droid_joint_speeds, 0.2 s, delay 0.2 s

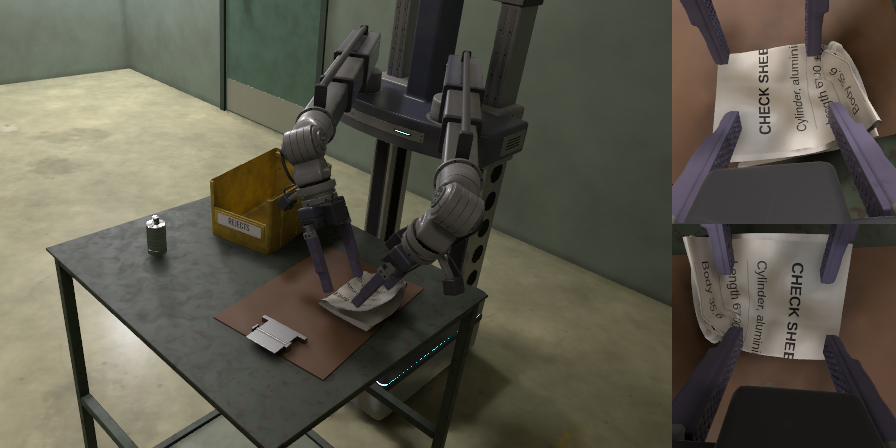R joints -34 205 205 25 -74 -59, 722 400 49, 0 49 -87, 100 -1 0, 65. L joints 32 186 194 27 -105 -119, 712 466 51, 0 -51 -86, -100 0 -1, 70. Torso joints 548. Camera 1398 955 623, -67 -58 -47, -68 72 9

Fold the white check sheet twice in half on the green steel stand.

[0.00, 0.004, 0.004, 0.03, -0.01, 0.00, 0.23, 0.00, 0.001, 0.001, 0.00, 0.00, 0.00, 0.17, 0.009]
